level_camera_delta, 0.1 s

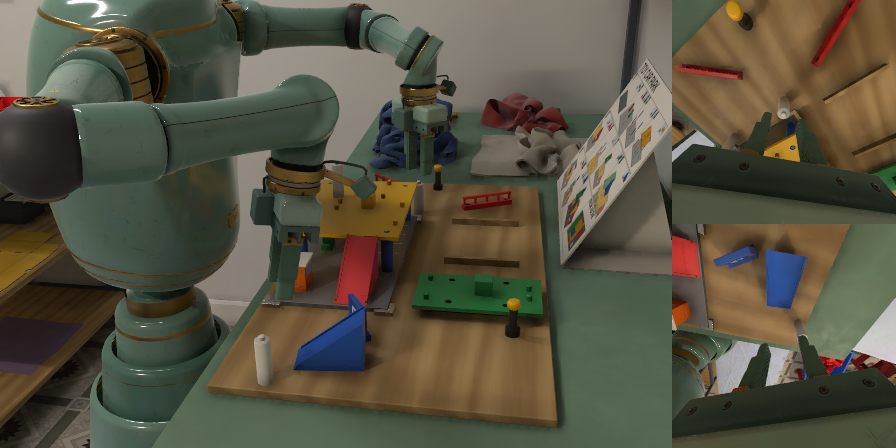R -85 406 809, -19 98 -5, 27 1 -96, 40. L 137 430 1314, 0 100 -1, 50 0 -86, 35. Base. Camera 1338, -2 38 92, 100 4 0

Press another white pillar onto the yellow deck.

R479517469499500500500 L500500500500500500500 B500500500
